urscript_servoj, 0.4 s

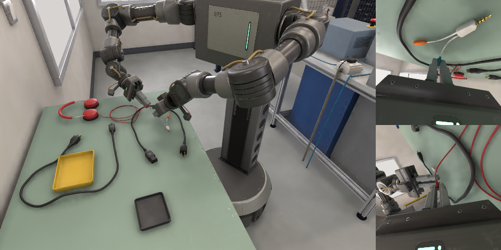R joints 80 65 -113 115 -17 28 -41, 412 -208 60, -3 88 -47, 2 -47 -88, 8. L joints 85 6 -113 107 -23 -16 90, 410 -147 39, 2 -70 -71, 100 3 0, 9. Torso joints 685. Base. Camera 945 503 589, -60 -54 -59, -66 75 0
servoj([1.3922, 1.1321, -1.9722, 1.9988, -0.3018, 0.4849, -0.7105]) # right
rq_move(236) # right
servoj([1.4897, 0.0993, -1.9662, 1.8590, -0.4035, -0.2748, 1.5767]) # left
rq_move(235) # left
set_torso([0.685])
set_base([0.000, 0.000, 0.0000])

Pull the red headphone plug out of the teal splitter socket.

servoj([1.3920, 1.1158, -1.9412, 1.9764, -0.3042, 0.4640, -0.6547]) # right
rq_move(255) # right
servoj([1.6182, -0.0971, -1.9884, 1.7472, -0.6597, -0.1577, 1.8126]) # left
rq_move(254) # left
set_base([0.000, 0.000, -0.0006])
